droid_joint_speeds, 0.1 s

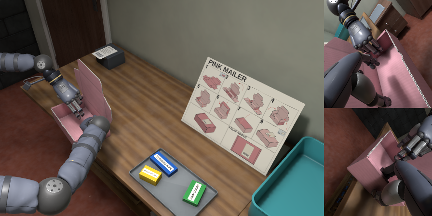R joints 63 40 -74 73 106 -50 -75, 620 -155 813, 27 8 -96, 5 99 10, 6, tips 15 36 124, 24 57 125, 6 56 124, -10 43 54, -22 42 51. L joints 79 16 -88 59 109 -52 -68, 640 -13 866, 24 -4 -97, 11 99 -2, 81, tips 15 1 124, 23 -95 125, 6 -94 125, -9 -41 66, -21 -39 59. Torso joints 656. Base. Camera 161 -929 1750, 55 49 -67, 66 -75 0

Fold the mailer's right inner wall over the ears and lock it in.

[0.00, -0.01, 0.00, -0.03, 0.01, -0.01, -0.02, 1.00, 0.000, 0.000, 0.000, 0.000, 0.000, 0.000, 0.000, 0.000, 0.000, 0.000, 0.000, 0.000, 0.000, 0.000, 0.000, 0.18, 0.54, -0.31, 1.36, -0.38, 0.61, 0.39, 0.16, 0.000, 0.000, 0.000, 0.000, 0.000, 0.000, 0.000, 0.000, 0.000, 0.000, 0.000, 0.000, 0.000, 0.000, 0.000, -0.007, 0.000, 0.000, 0.00]
